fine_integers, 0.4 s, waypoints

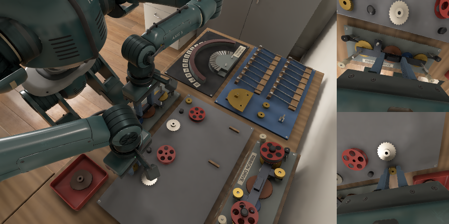R 423 -168 16, -1 0 -100, 0 -100 0, 20. L 333 -3 34, 0 0 -100, 0 -100 0, 44. Base. Camera 604 -290 550, -31 49 -81, 82 57 2
42306,-16781,1604,31414,-45,-174,2026,33319,-330,3361,-31403,74,63,4438,0,0,0

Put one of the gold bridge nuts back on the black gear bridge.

42315,-16719,2701,31407,-37,-178,0,33354,-265,4864,-31396,57,86,4438,-14,5,0
